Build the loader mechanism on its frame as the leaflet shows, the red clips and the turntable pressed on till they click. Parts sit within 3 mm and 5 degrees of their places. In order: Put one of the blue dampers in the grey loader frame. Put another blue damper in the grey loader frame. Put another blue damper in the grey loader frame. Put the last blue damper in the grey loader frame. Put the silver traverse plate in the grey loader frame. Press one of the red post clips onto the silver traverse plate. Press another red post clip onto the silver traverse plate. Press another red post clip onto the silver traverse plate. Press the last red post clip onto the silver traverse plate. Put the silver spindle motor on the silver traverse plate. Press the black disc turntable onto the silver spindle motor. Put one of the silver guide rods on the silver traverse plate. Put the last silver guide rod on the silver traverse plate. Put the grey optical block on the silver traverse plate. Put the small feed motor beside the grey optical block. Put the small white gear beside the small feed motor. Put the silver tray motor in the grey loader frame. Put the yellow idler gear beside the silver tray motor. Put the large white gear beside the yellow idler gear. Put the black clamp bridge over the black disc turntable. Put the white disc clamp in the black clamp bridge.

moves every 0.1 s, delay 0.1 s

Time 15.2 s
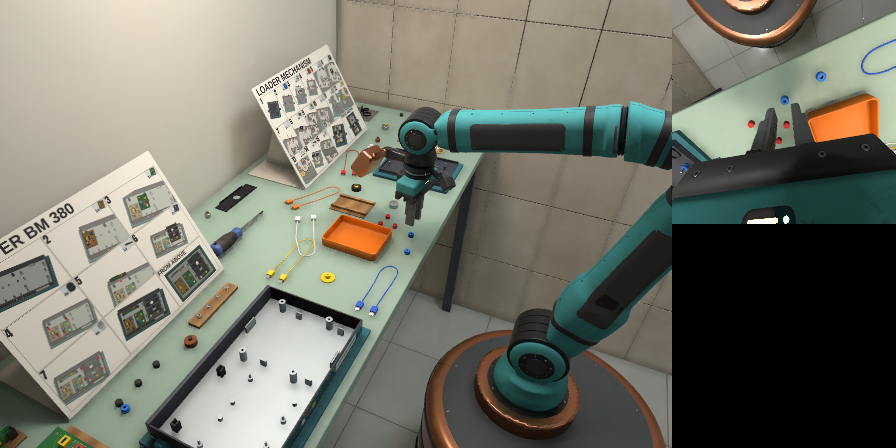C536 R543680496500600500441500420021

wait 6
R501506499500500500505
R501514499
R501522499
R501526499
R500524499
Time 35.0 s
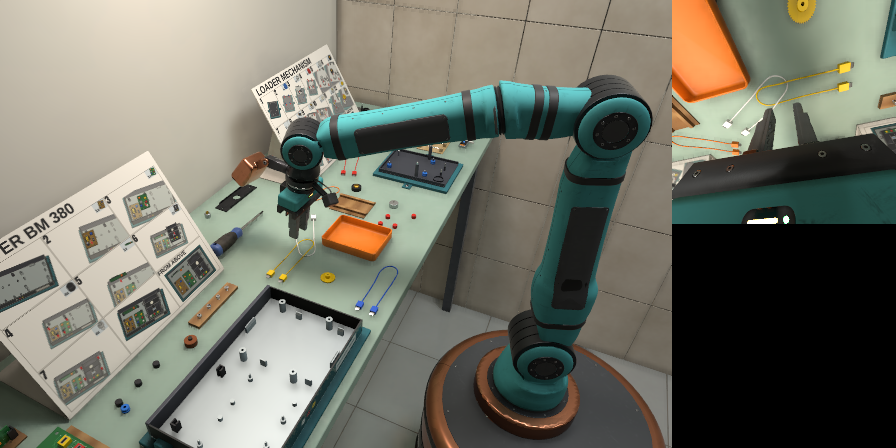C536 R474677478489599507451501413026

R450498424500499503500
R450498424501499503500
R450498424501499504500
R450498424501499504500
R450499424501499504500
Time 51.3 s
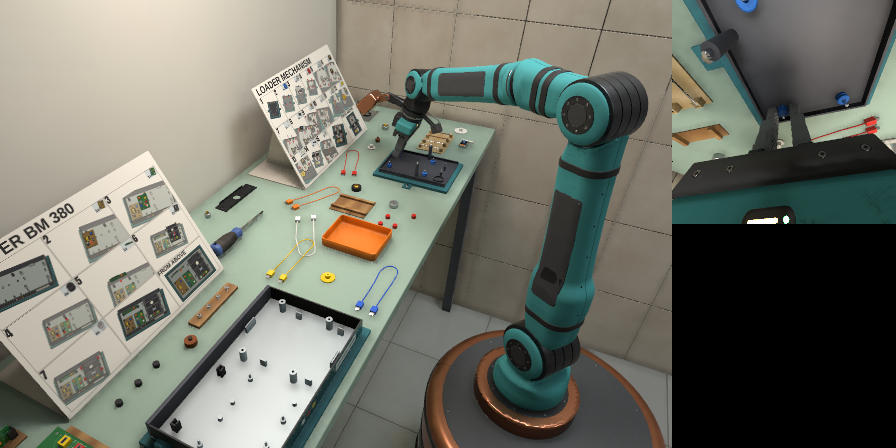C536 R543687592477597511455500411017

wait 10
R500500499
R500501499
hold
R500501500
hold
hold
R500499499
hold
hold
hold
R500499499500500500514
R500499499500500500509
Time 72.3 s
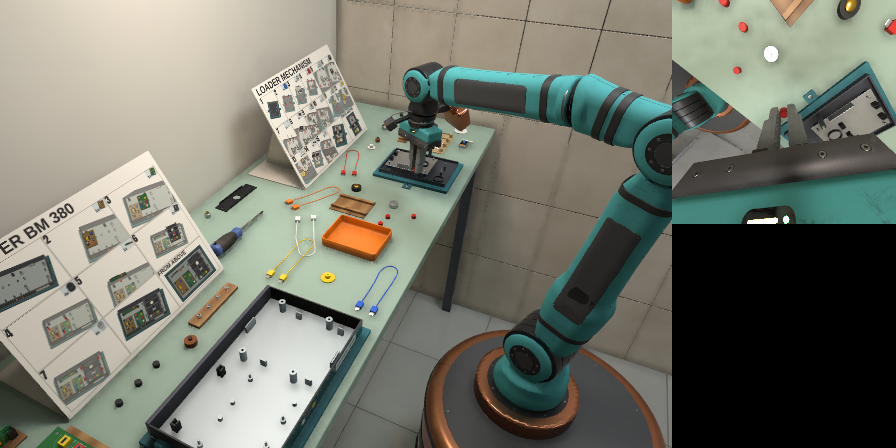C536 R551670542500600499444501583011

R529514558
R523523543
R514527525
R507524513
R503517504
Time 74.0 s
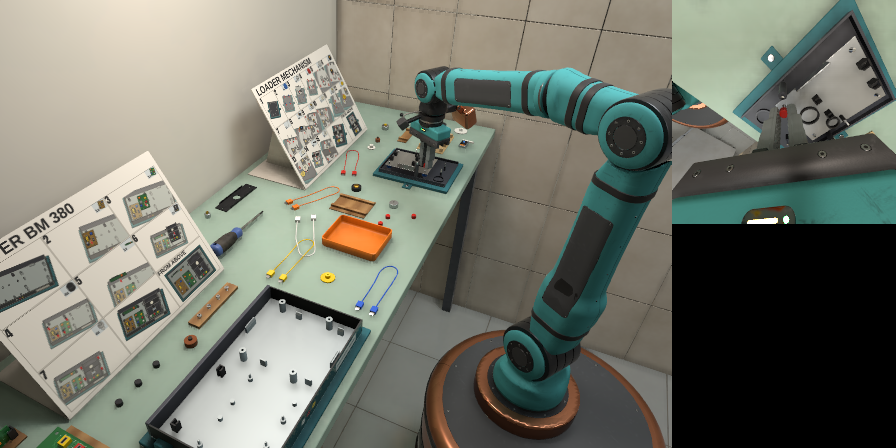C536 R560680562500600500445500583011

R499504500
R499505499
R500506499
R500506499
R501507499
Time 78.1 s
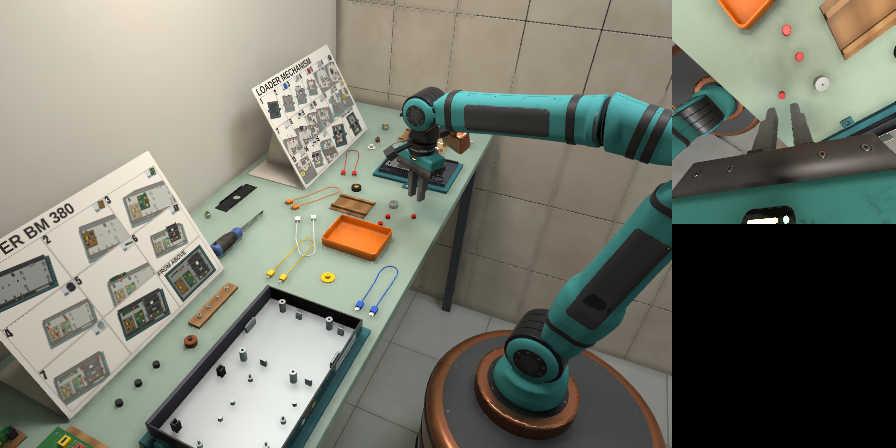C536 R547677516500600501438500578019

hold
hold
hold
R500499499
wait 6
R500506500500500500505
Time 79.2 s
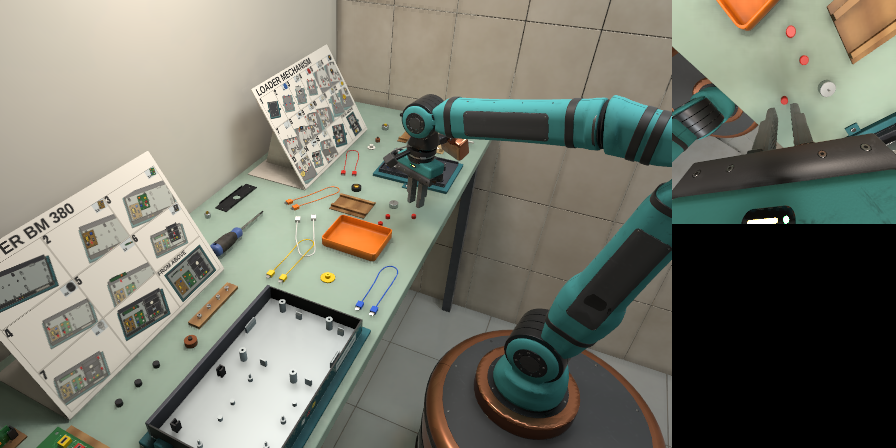C536 R547680515500600500438500578019

R500513500
R500522500
R500526500
R501523499
R501518500
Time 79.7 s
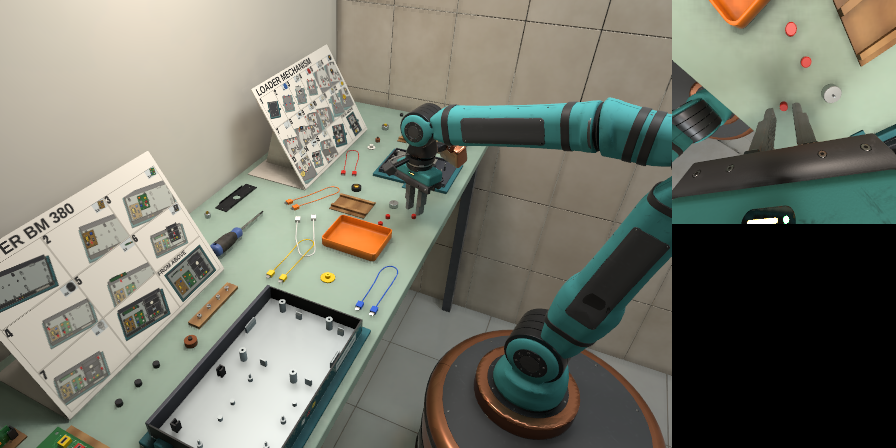C536 R547687516500600500438500578024

R501510499
hold
hold
hold
R501500499500500500476
hold
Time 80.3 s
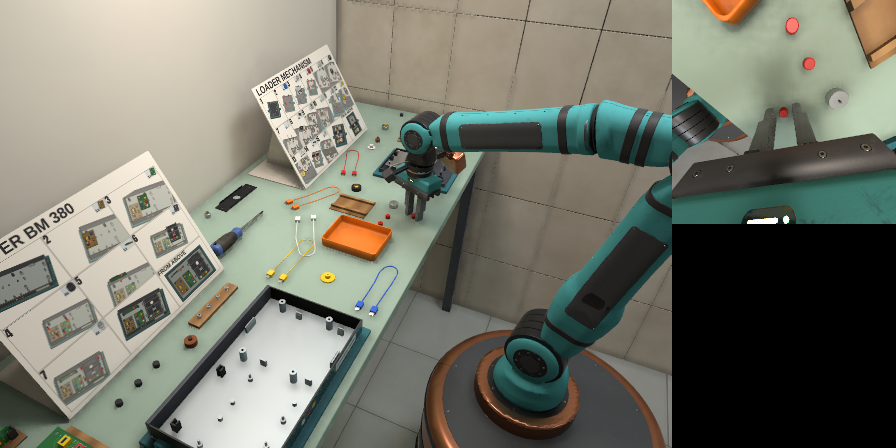C536 R547690516500600500438500578024

hold
hold
R500498500
R500492500
R501484501
R506472504500498500500
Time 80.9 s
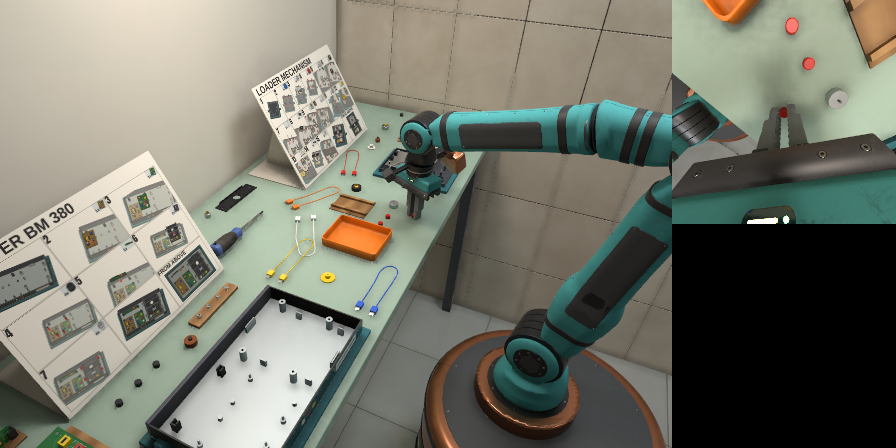C536 R547690516500600500438500578011

R512464510500496500500
R525466522500494500500
R536475535500493500500
R546486548500491500500
R550492558500490499500
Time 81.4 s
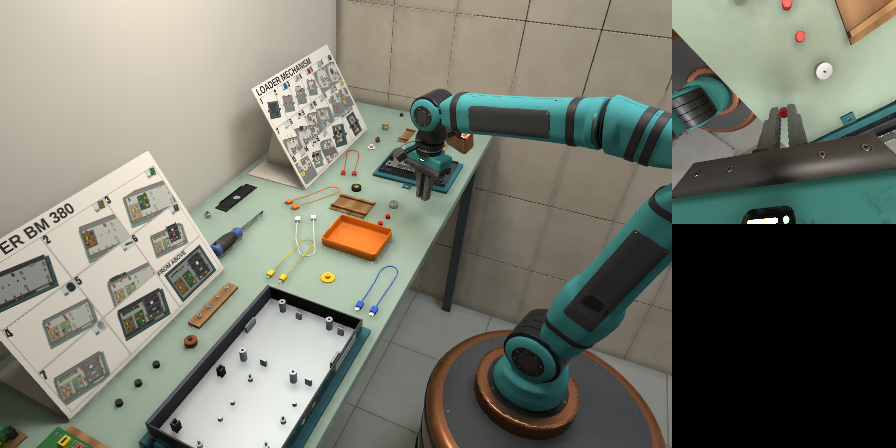C536 R554679523499600499433500574011

R547495566501488499500
R541496572501488499500
R530496577501487499500
R519496581501488499500
R509497581501489499500
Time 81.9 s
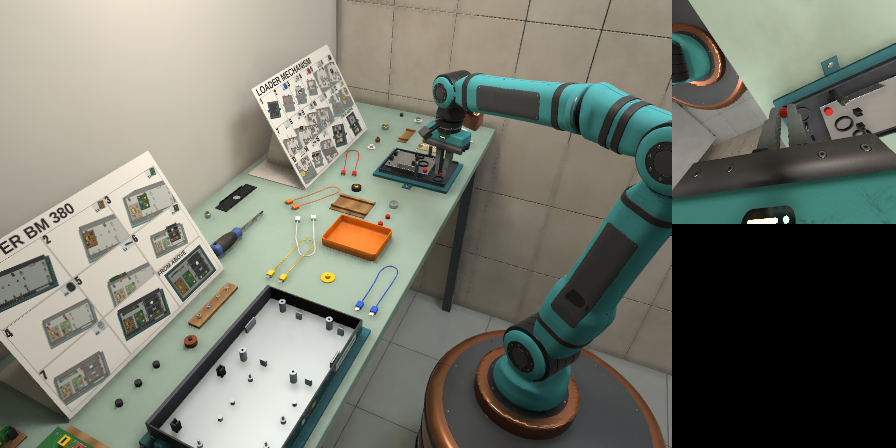C536 R569677549499600499422500563011

R501499579501490499500
R497502568501492500500
R496505555501494500500
R497509535
R498511519501498500500
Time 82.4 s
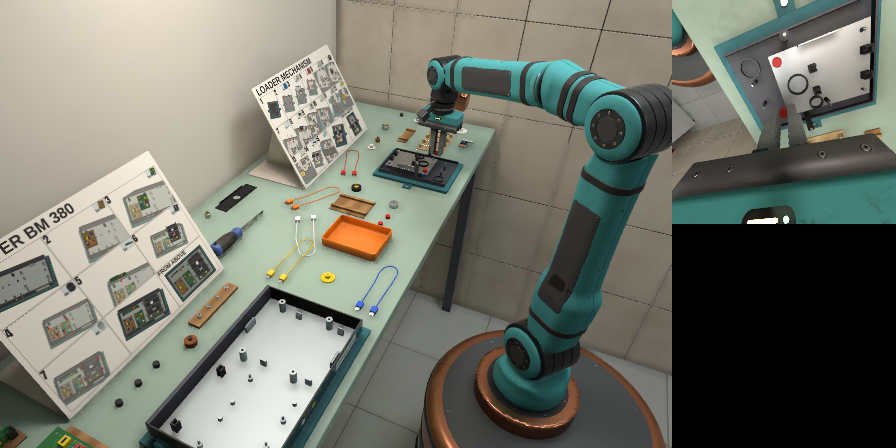C536 R569677576500600499415501553011

R499509507
hold
hold
R500500500
hold
hold
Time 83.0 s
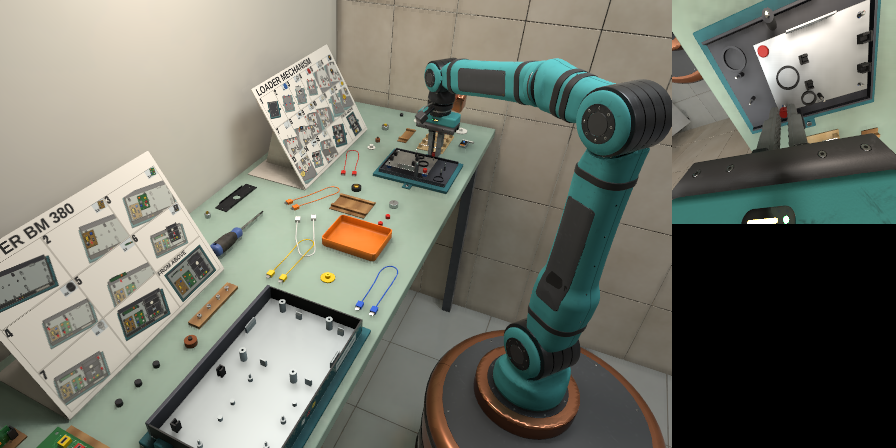C536 R568680579500600500415500552011

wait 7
R500500499
R501501498
R501503498
R501504498
R500505499
R500506499
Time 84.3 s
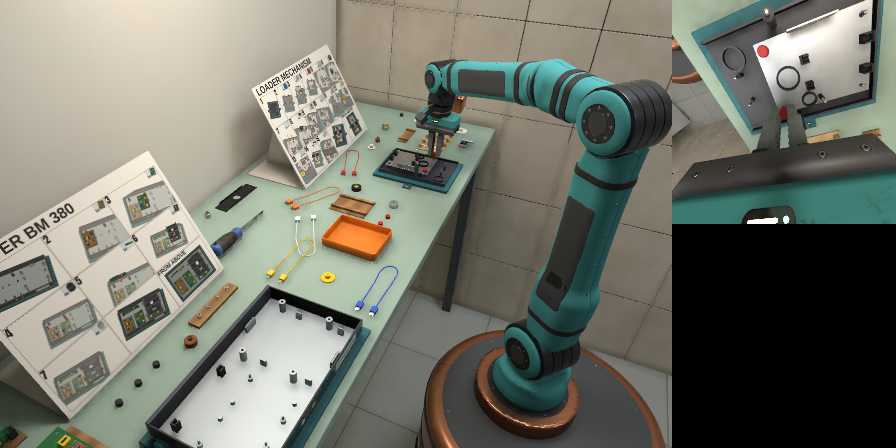C536 R569681579500600500415500552011

R500507499
R501507499
R501507499
R500505499
hold
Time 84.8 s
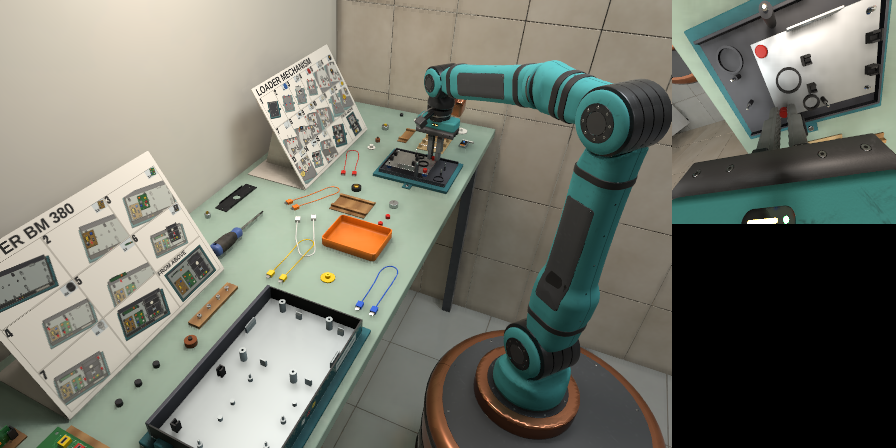C536 R569684579500600500415500552011

R500502499
R501500499
hold
hold
R500499499
hold
hold
hold
R500499499500500500514
R500499499500500500513
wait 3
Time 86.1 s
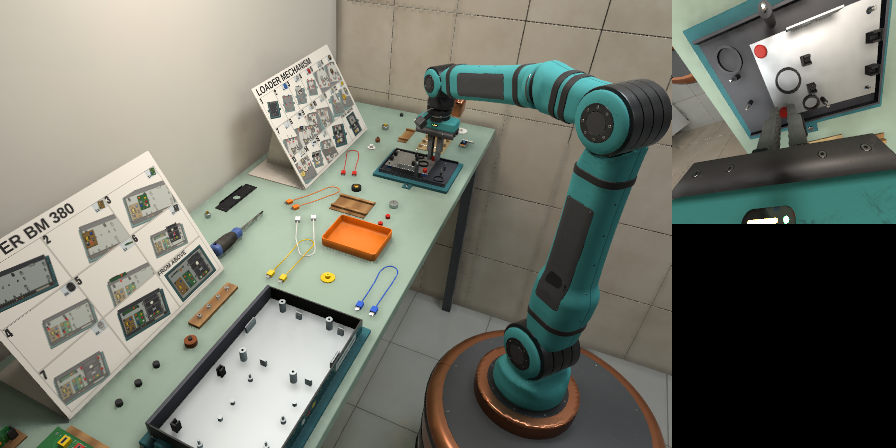C536 R569684579500600500415500552011

hold
hold
R501495499
R501489498
R500484488
R498483473
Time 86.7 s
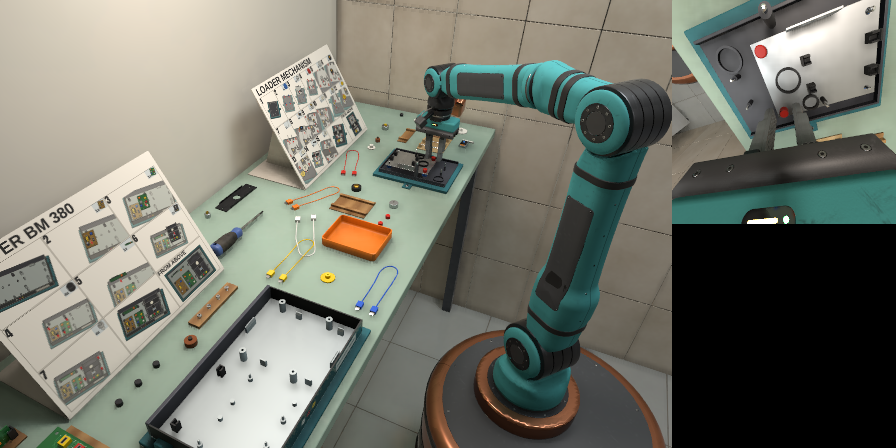C536 R569683579500600500415500552024

R495485453
R491489436
R486493425
R480495420
R472496421
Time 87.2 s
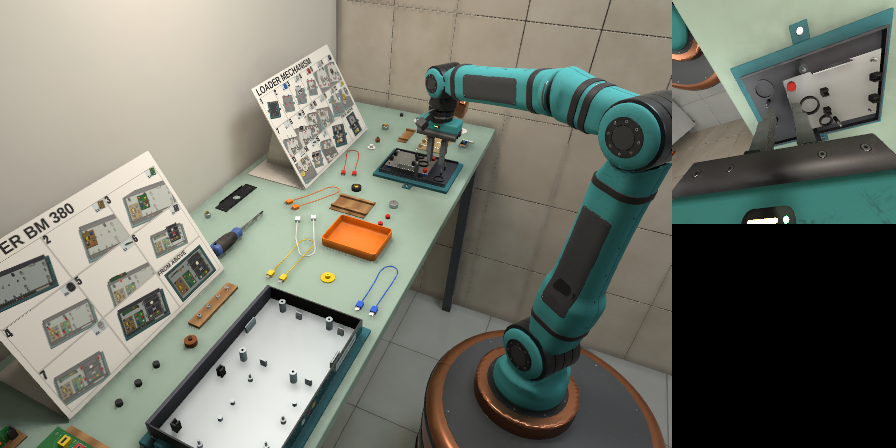C536 R567678563500600500415500552024

R464495423
R456495428
R448495433
R443496439
R438497446
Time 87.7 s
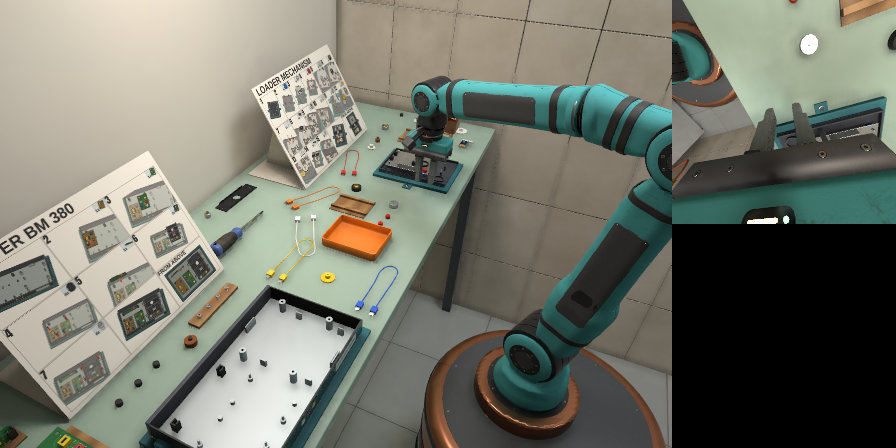C536 R553677534501600501415500552024

R442500455
R450503465
R464507475
R479511485
R490511493
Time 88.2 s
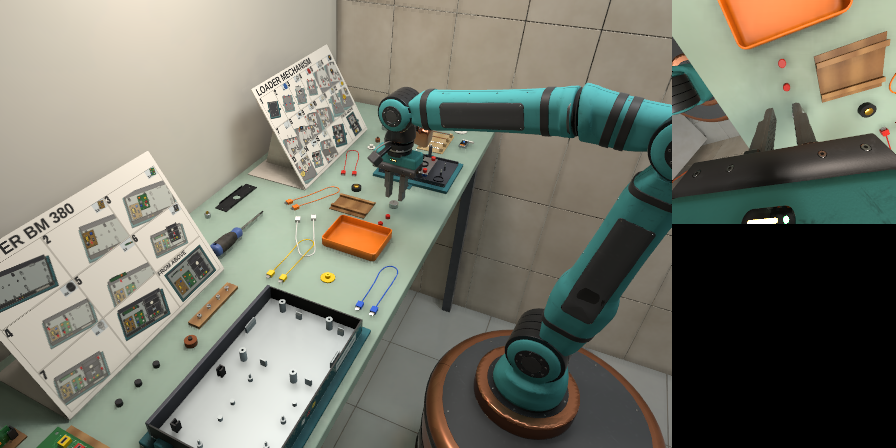C536 R533677517501600501415500552024

hold
hold
hold
hold
hold
hold
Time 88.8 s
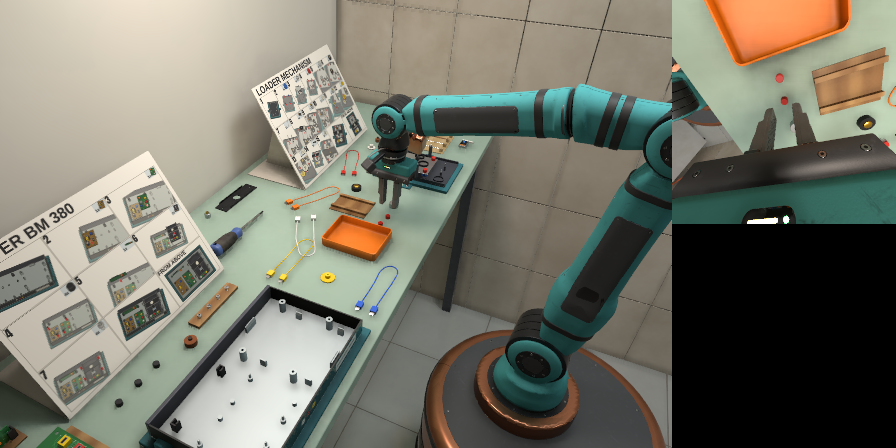C536 R531680515500600500415500552024

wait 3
R500506500
R500513500
R500522500
R500525500
R501523500
R501518499
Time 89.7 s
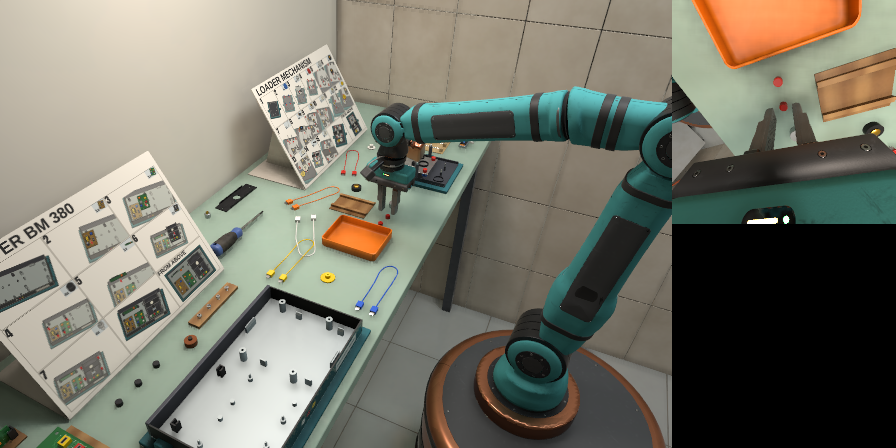C536 R530687515500600500415501552024

hold
R501505499
hold
hold
hold
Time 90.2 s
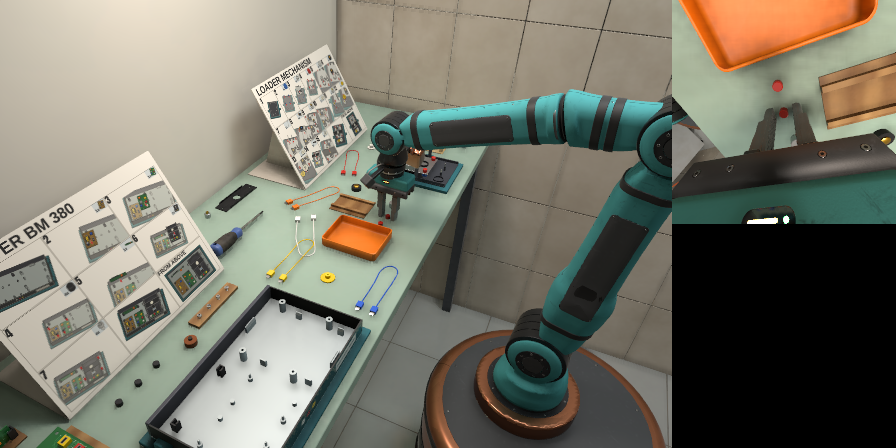C536 R530690515500600500415500552024

R500499500500500500476
hold
hold
hold
R501498499
R501492499
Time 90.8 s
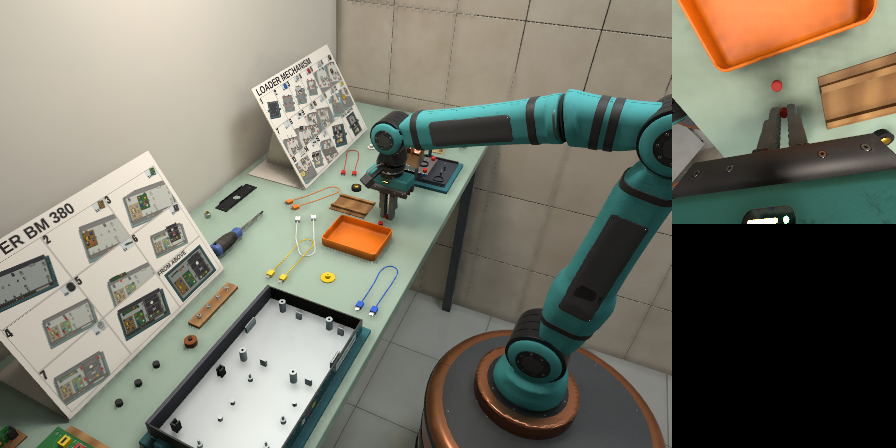C536 R530691515500600500415501552011

R501483500
R502471506
R503463515
R504466532
R506475549
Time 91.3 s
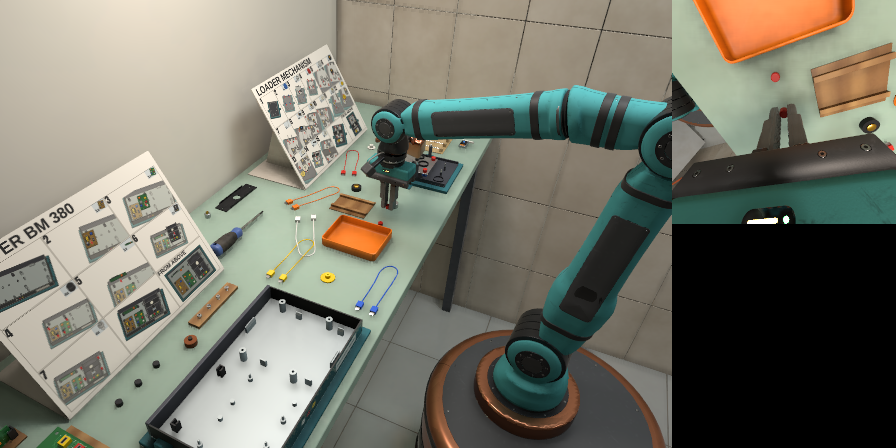C536 R531682518500600500415500552011

R507486566
R509492576
R510494581501500500500
R511495583
R510496583
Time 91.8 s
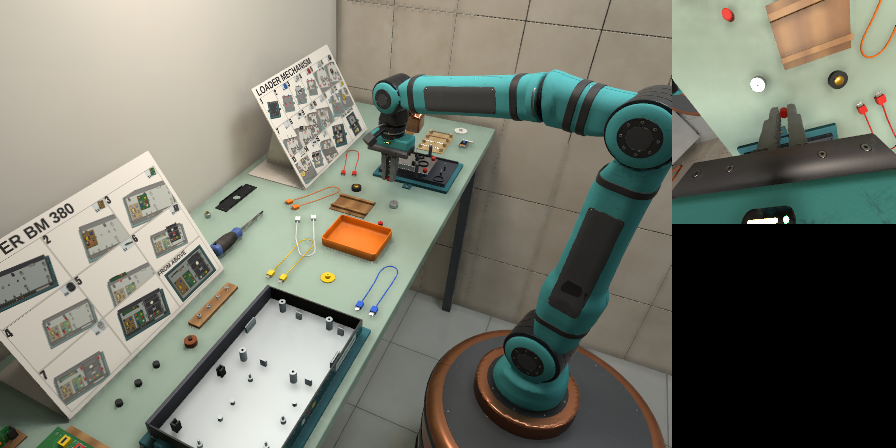C536 R533677543500600499415501552011

R510497580
R509500569
R507504555
R505508536
R503511520
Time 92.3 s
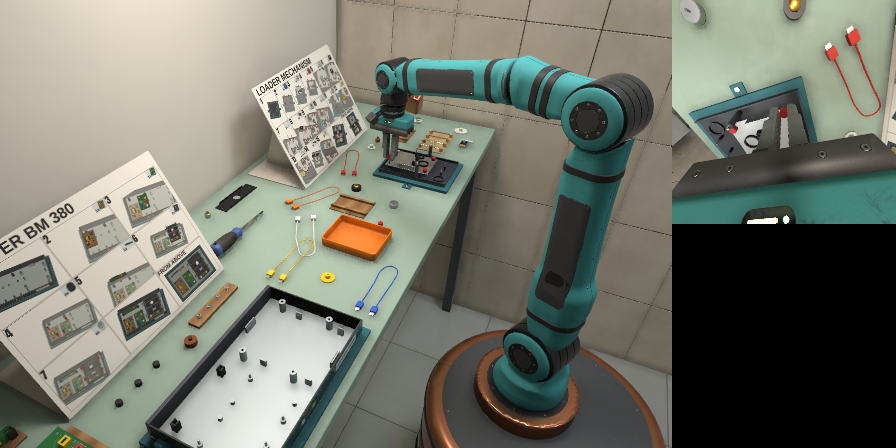C536 R535677571500600499415500552011

R501509508
R501505502
hold
hold
hold
hold
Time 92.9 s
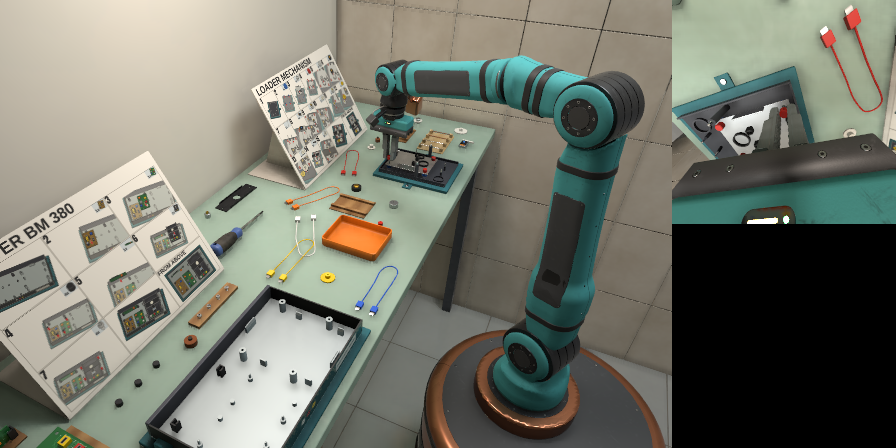C536 R536680574500600500415500552011

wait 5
R500501499
R500502499
R500504499
R500505499
R500506499
R500506499
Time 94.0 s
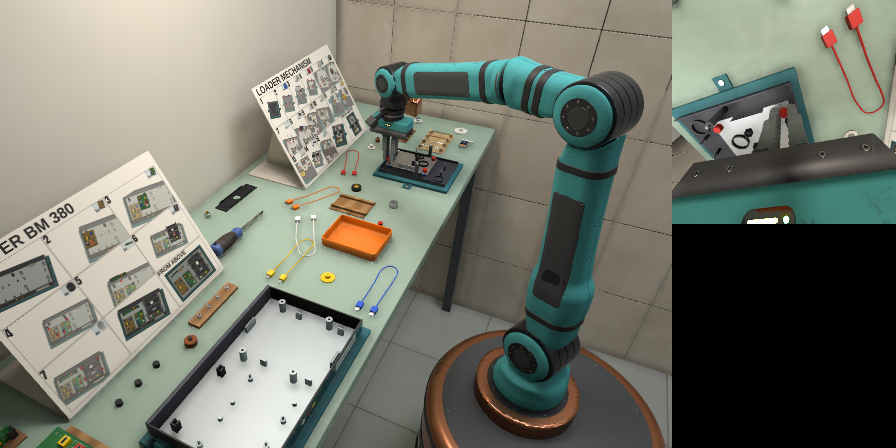C536 R536682574500600500415500552011

R500506499
R500507499
R500509499
hold
R501508499
R500504499
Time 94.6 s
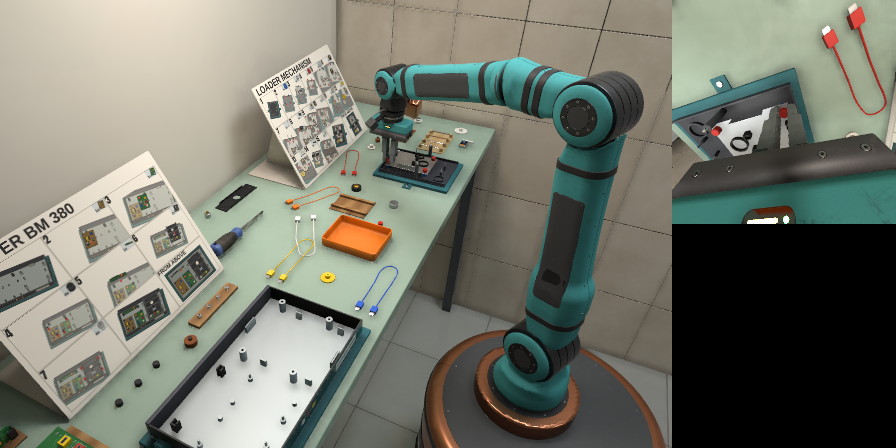C536 R536683574500600500415500552011

R500499499
hold
hold
hold
hold
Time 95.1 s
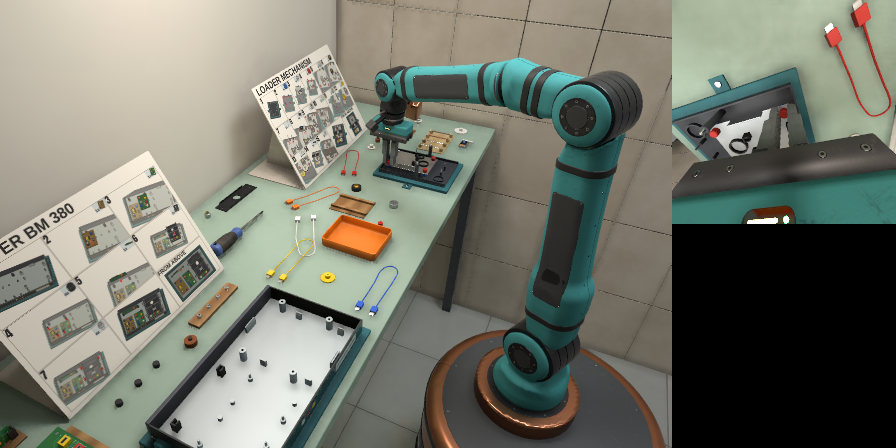C536 R536684574500600500415501552011

hold
R500499499500500500500
hold
hold
hold
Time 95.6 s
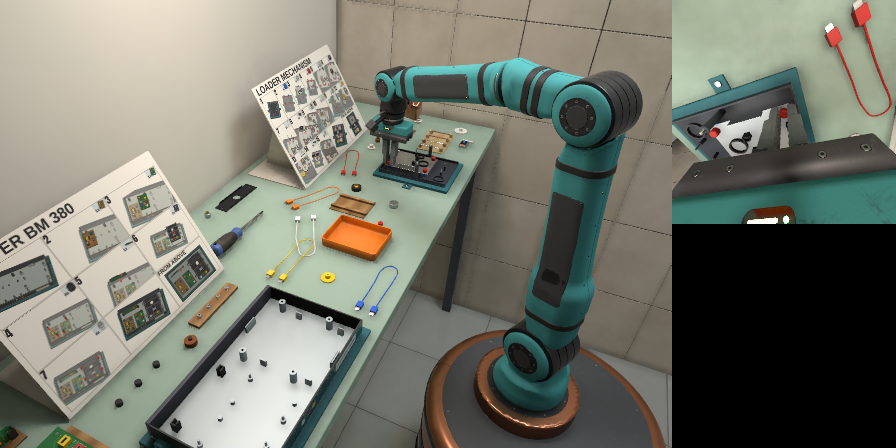C536 R536684574501600500415501552011

R500499499500500500514
R500499499500500500508
hold
hold
hold
hold
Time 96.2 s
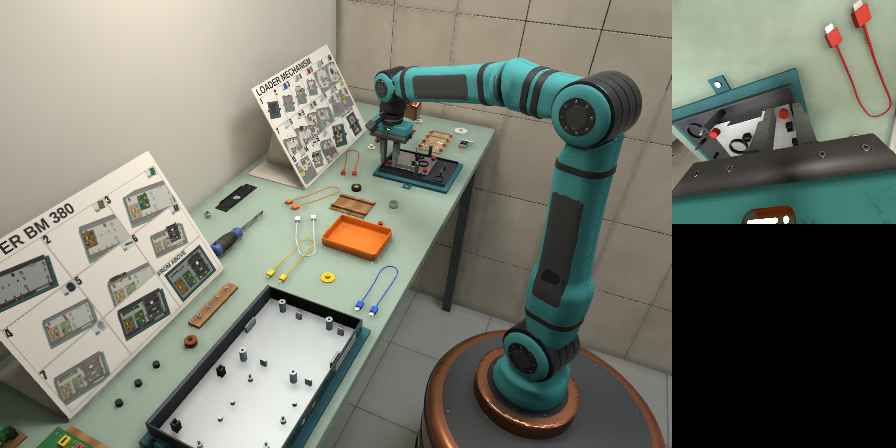C536 R536684574501600500415501552025

hold
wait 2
R500493498500500501500
R499486497
R497481485
R495481470
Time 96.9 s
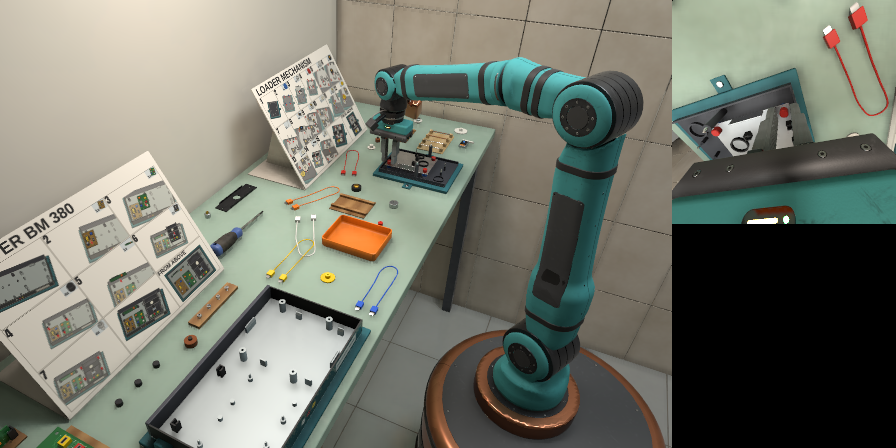C536 R536682574500600500415500552019

R491486449
R488490432
R487493421
R486494415
R486495414
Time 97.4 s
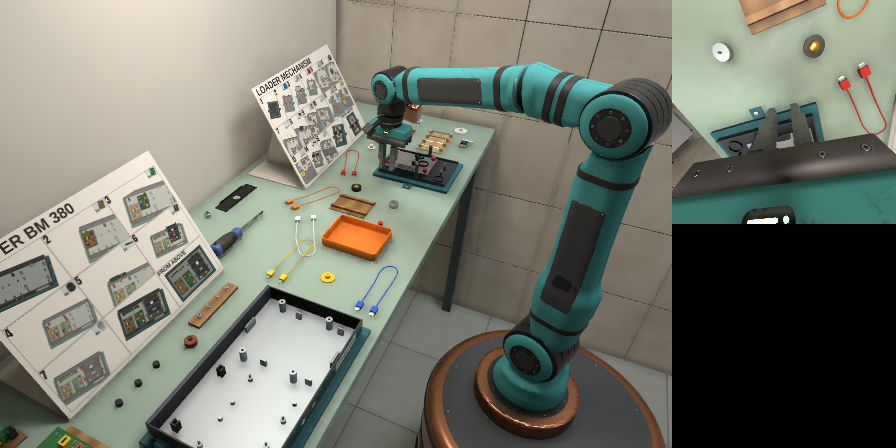C536 R532678553500600500415500552019

R486495413
R486496414
R487497416
R488499427
R491503440
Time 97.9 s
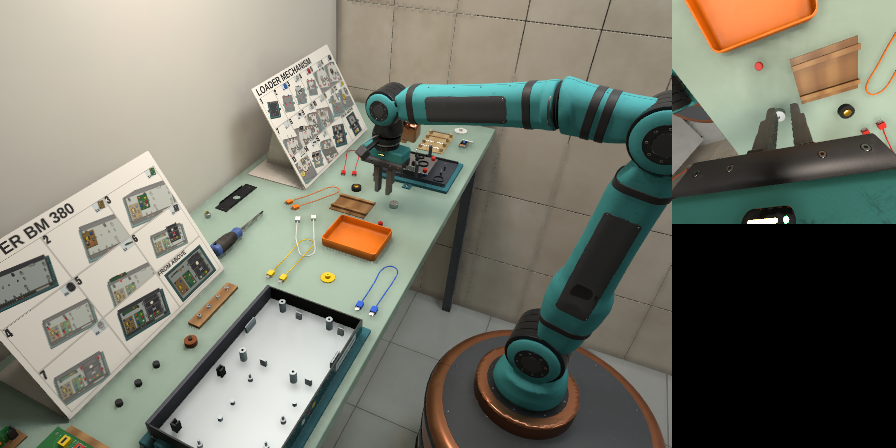C536 R527676520500600501415500552019

R494508459
R497512476
R499510489
R500506496
hold
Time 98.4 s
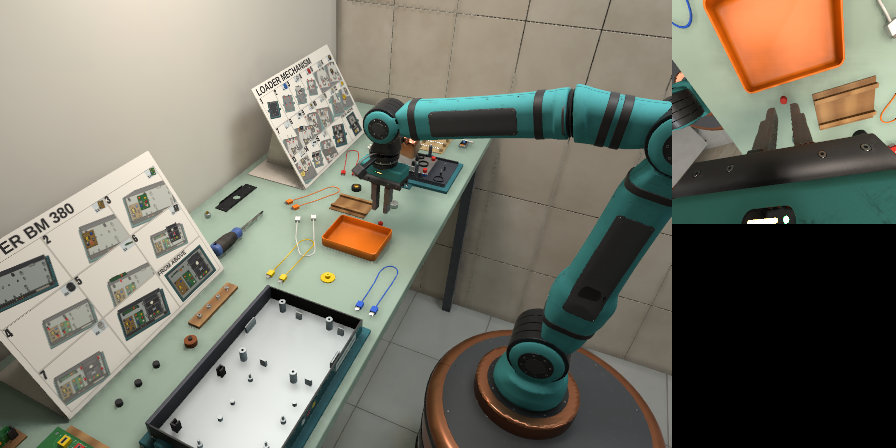C536 R525680507500600500415500552019

hold
hold
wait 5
R501506500500500500505
R501514500
R502523500
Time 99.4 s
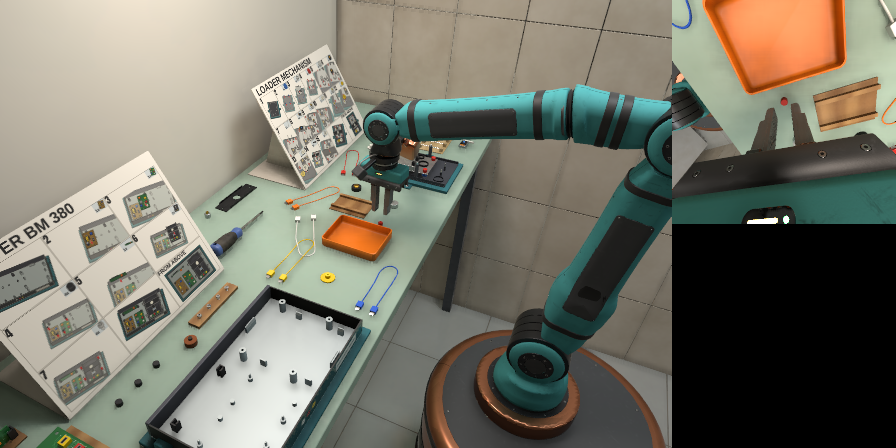C536 R525680507500600500415500552024

R502526500
R502524500
R501518500
R501510500
R501505499
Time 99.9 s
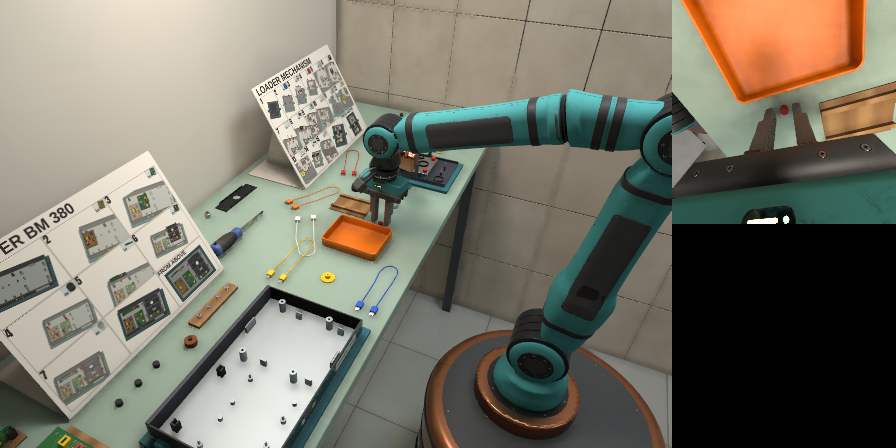C536 R525689507500600499415500552024

hold
hold
hold
R500499500501500500476
hold
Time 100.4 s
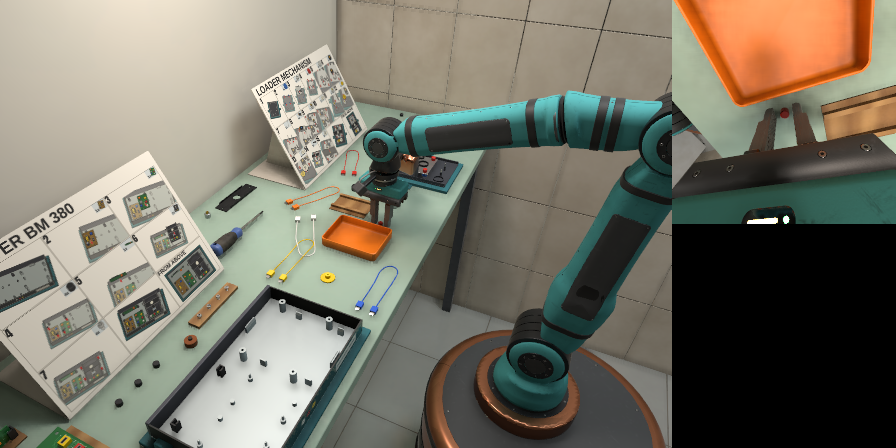C536 R526691507500600500415500552024

hold
hold
R501498499
R501491499
R501483501
R503471507
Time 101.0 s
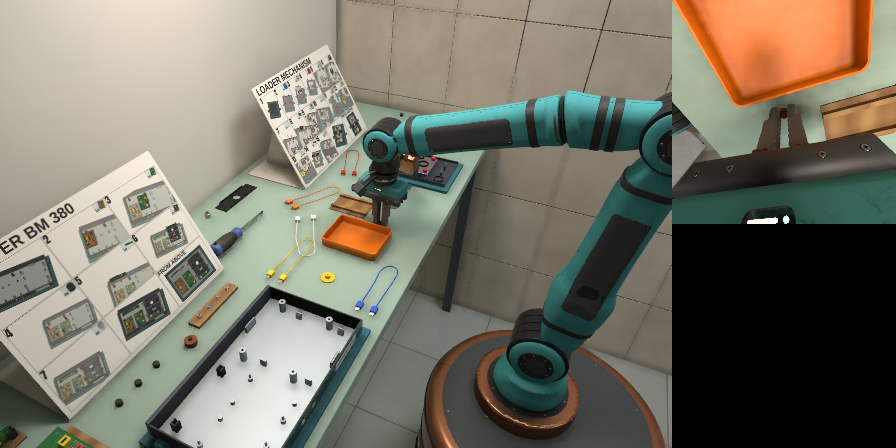C536 R525690507500600500415500552011

R505463515
R509466532
R512475548
R516486565
R519493574
